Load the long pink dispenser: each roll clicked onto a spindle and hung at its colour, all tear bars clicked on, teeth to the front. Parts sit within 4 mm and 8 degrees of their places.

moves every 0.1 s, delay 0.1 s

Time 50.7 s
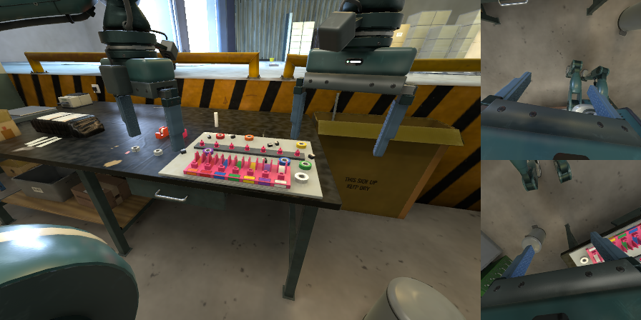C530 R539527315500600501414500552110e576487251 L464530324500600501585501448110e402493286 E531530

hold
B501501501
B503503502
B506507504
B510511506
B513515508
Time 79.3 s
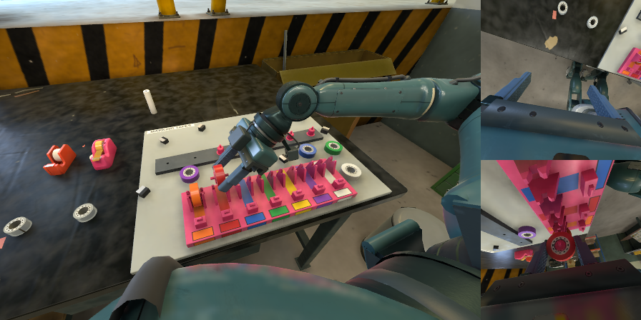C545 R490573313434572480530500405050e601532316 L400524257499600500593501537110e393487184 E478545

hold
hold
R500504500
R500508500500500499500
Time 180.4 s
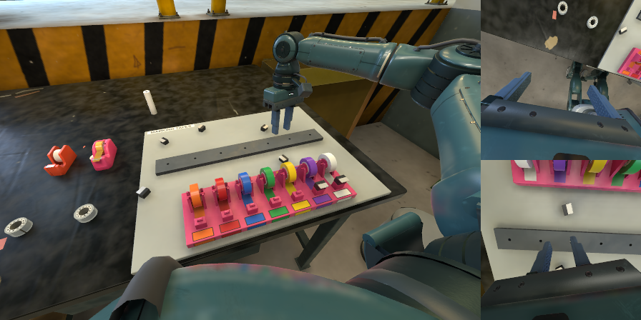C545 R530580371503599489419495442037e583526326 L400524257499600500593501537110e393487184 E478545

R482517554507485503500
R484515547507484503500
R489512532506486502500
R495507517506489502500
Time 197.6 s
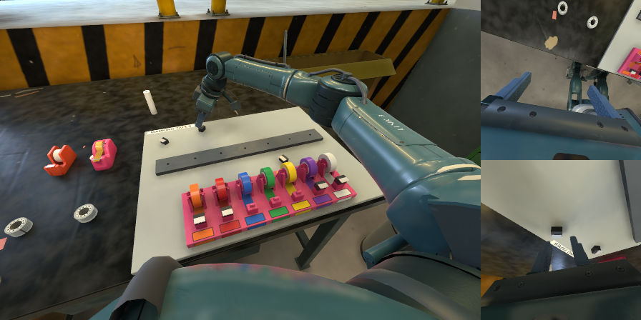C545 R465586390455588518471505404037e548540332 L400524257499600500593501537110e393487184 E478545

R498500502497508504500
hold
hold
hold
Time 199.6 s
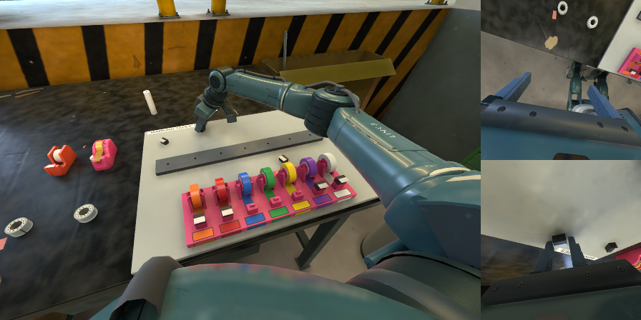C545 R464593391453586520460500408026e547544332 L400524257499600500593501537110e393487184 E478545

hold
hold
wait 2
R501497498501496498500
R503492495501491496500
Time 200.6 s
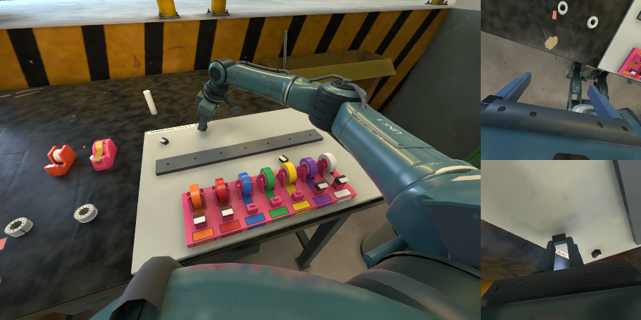C545 R469586383460591511489507401023e553538332 L400524257499600500593501537110e393487184 E478545

R532476452500467489500
R534476450499468491500
R535476449498469492500e532485495
R535478449498470493500
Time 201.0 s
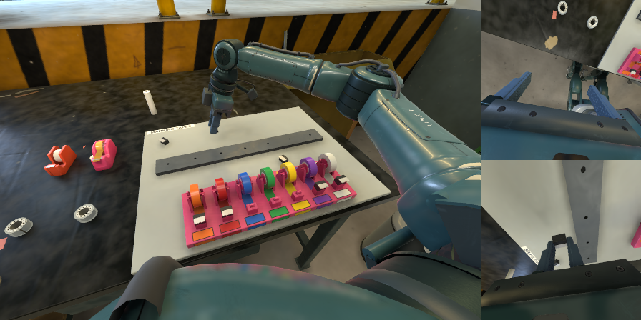C545 R483576363472596497536507407023e566533331 L400524257499600500593501537110e393488184 E478545

R536480447497470494500
R536481447496470496500
R537484446494469496500
R537487447493469497500e526497491
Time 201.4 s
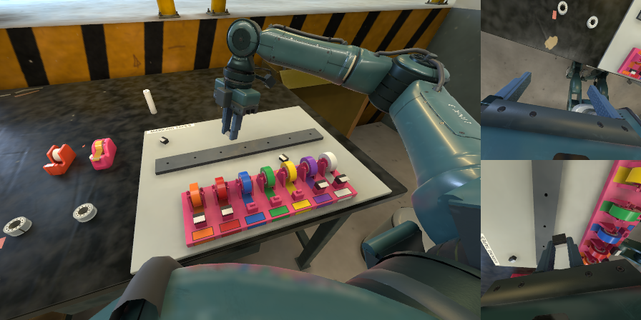C545 R498568342484597485572501430023e578530328 L400524257499600500593501537110e393487184 E478545

R537491446492467498500e523498491
R536495447491466500500e521502491
R533504451489464501500e519509492
R531512456488463502500
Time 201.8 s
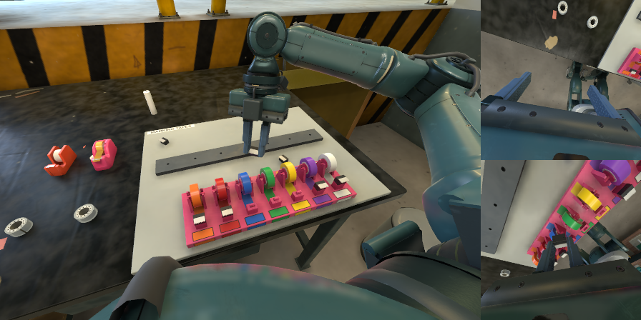C545 R515566318499595468597494478023e588531324 L400524257499600500593501537110e393487184 E478545

R524522466487464503500
R517528476486467504500
R510526486489476504500
R504519494493486503500
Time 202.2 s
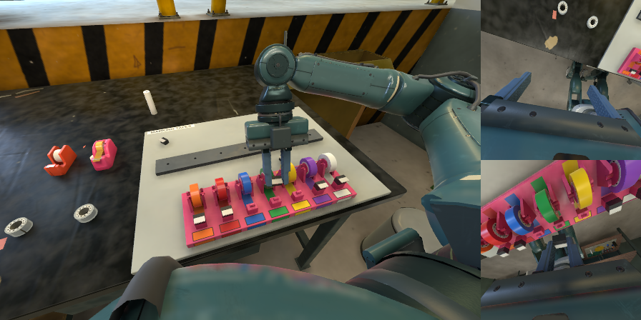C545 R522575307512589455598498521023e590539323 L400524257499600500593501537110e393487184 E478545

R501510498497493501500
R500504500
hold
hold
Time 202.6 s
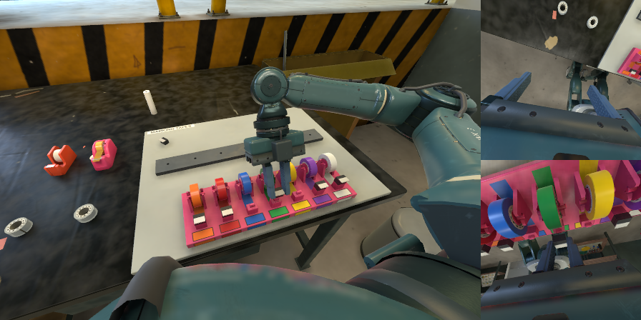C545 R523579306514587453595500530023e589541324 L400524257499600500593501537110e393487184 E478545

R501503500
R501506499501501500500
R501507499
R500507499
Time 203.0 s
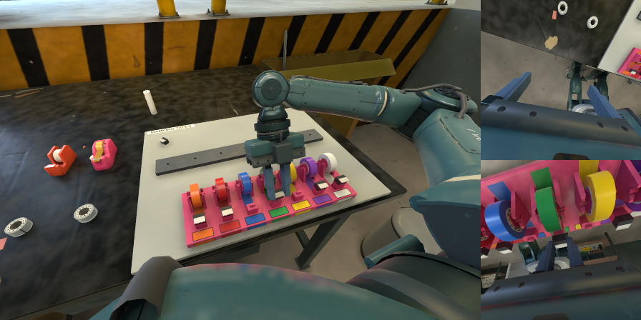C545 R523581306514587454596500529023e590541323 L400524257499600500593501537110e393487184 E478545

R500507500
R500508500
R500509500
R500509500
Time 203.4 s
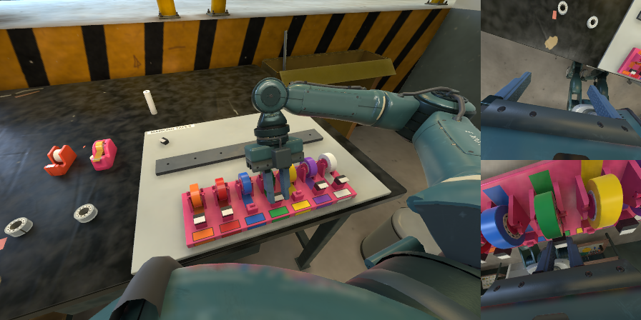C545 R523584306514587453596500529023e590543323 L400524257499600500593501537110e393487184 E478545

R501509500
hold
R501506500
R501504500e500496500
Re500496500
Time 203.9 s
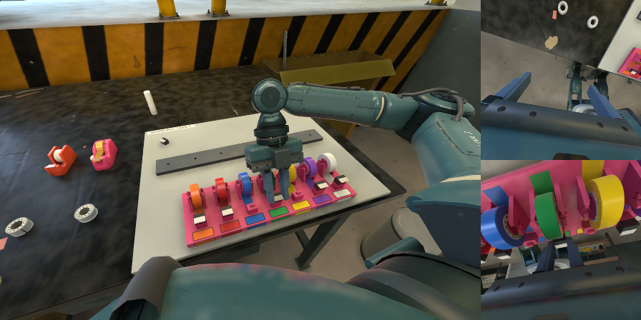C545 R523584306514587453596500529023e590542323 L400525257499600500593501537110e393487184 E478545

hold
hold
R501501500
R500500500
R500499500
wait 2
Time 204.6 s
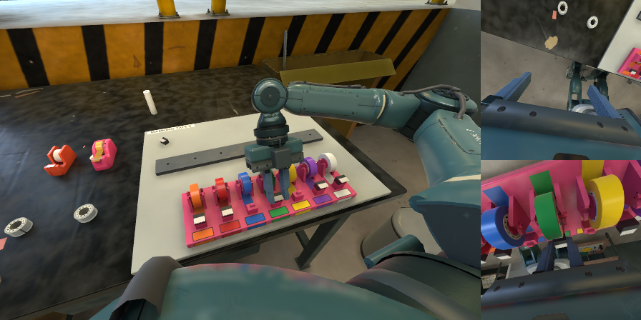C545 R523583306514587453596500529023e590541323 L400524257499600500593501537110e393487184 E478545

R501499500500500500514
hold
hold
hold
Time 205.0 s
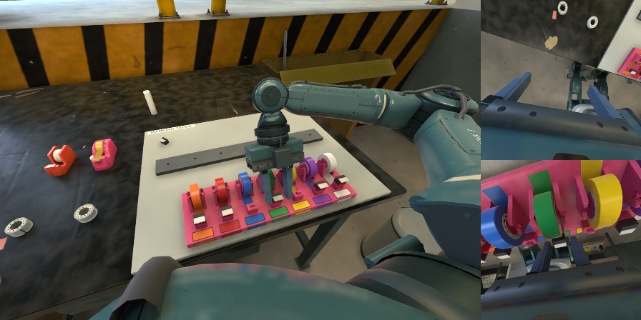C545 R523583306514587453596500529037e590541323 L400524257499600500593501537110e393487184 E478545

R499496500
R499489500
R501478505503505498500
R504469513509514495500
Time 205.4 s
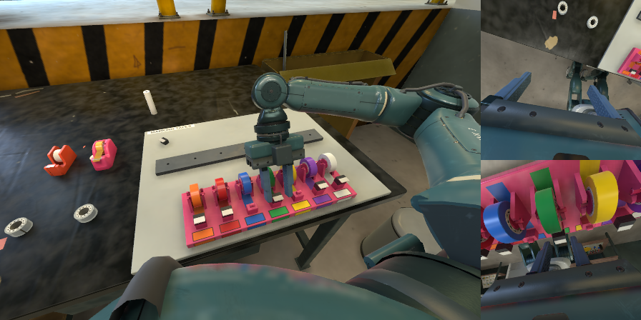C545 R523579307514588454596499527037e590539323 L400524257499600500593501537110e393487184 E478545

R507470526514523493500
R511480540516529492500
R514492550516532492500e514481491
R516503554516532493500e513484491
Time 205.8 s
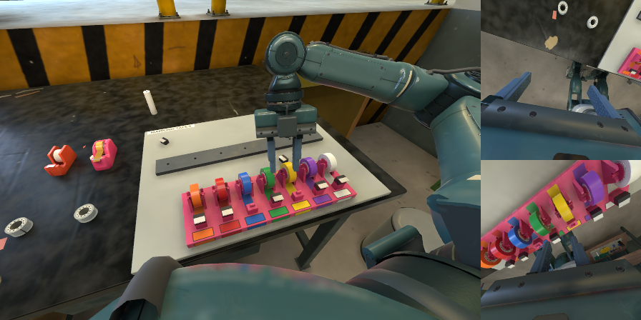C545 R527570322508595469598487486037e594532321 L400524257499600500593501537110e393487184 E478545

R515512555516532495500
R514521552515532497500
R512527546515533499500
R509532534514531500500
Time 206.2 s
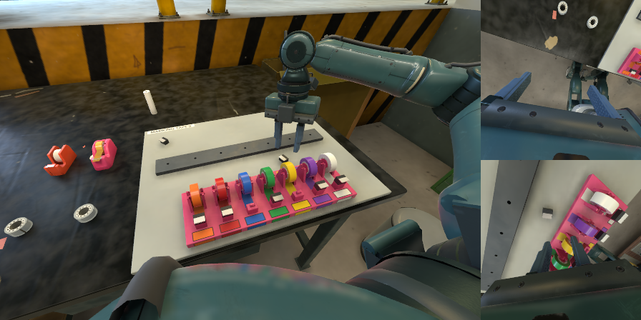C545 R533576343503599488580491441037e599532318 L400524257499600500593501537110e393487184 E478545

R505530523512526501500
R501523511508518501500
R499513504505510501500
hold
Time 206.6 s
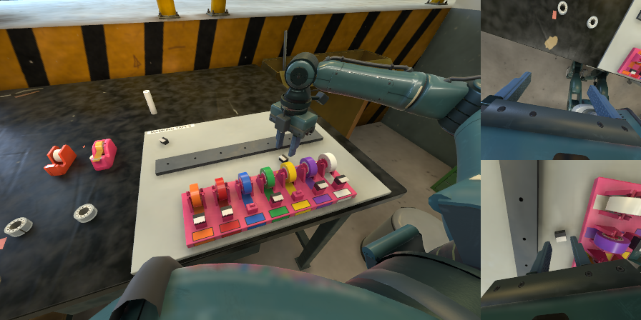C545 R534586350499600500560500420037e601535316 L400524257499600500593501537110e393487184 E478545

hold
R500500500500500500500
hold
R500504500500501500500
R501511499500502500500
R502515499
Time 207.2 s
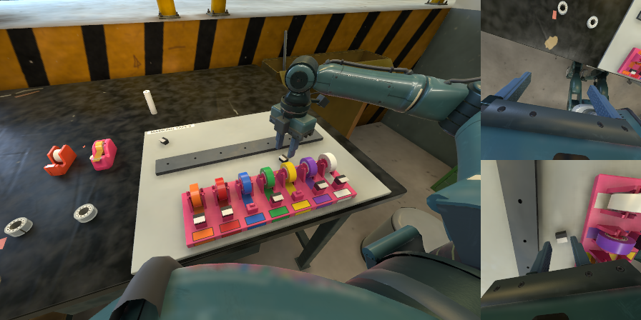C545 R534587350499600500558501419037e602536316 L400524257499600500593501537110e393487184 E478545

R502516499
R500514500500500500493
R500510500
R500506500
